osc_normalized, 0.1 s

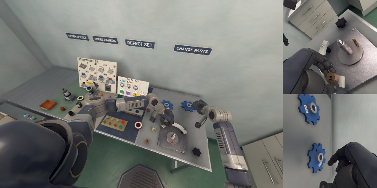R 602 -245 992, 42 -38 -82, 67 75 0, 24, tips 15 20 124, 16 73 126, 6 44 74, -10 40 66, -21 39 59. L 447 -43 949, 1 -1 -100, -2 100 -1, 17, tips 17 -31 124, 23 -63 125, 6 -63 125, -10 -40 59, -21 -39 53. Base. Camera 110 24 1576, 65 21 -73, 31 -95 0

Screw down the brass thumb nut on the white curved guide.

[0.000, 0.000, 0.000, 0.000, 0.000, 0.000, 0.50, 0.000, 0.000, 0.000, 0.000, 0.000, 0.000, 0.000, 0.000, 0.000, 0.000, 0.000, 0.000, 0.000, 0.000, 0.000, 0.004, 0.003, -0.005, 0.004, -0.008, -0.327, 0.96, 0.000, 0.000, 0.000, 0.000, 0.000, 0.000, 0.000, 0.000, 0.000, 0.000, 0.000, 0.000, 0.000, 0.000, 0.000, 0.000, 0.000, 0.000]
